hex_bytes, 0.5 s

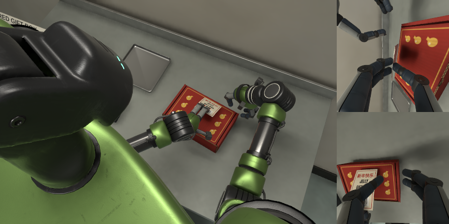R 230 991 518, -6 98 17, 83 14 -54, 40, tips 0 -29 145, 12 28 146, -12 28 146. L 103 989 505, 49 48 73, -26 88 -40, 0, tips 0 6 145, 12 -7 147, -12 -8 146. Base. Camera 1147, -2 89 45, 100 2 0

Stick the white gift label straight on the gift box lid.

800800800800800800AEB8008008008008008008008008007F5ABB8566017F780BFFF800800800800800800800800800800800800
